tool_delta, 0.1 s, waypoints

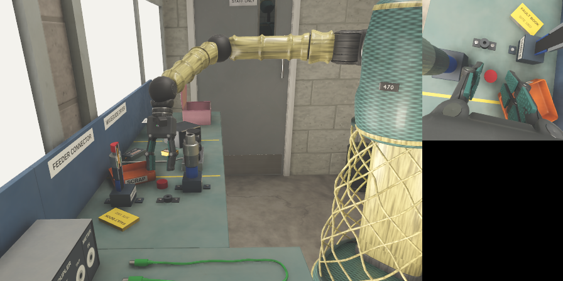R -163 378 870, -4 92 -39, -99 1 12, 48. Base. Camera 449, -1 33 94, 100 3 0

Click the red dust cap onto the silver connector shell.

R499499509501500498500 B500500500
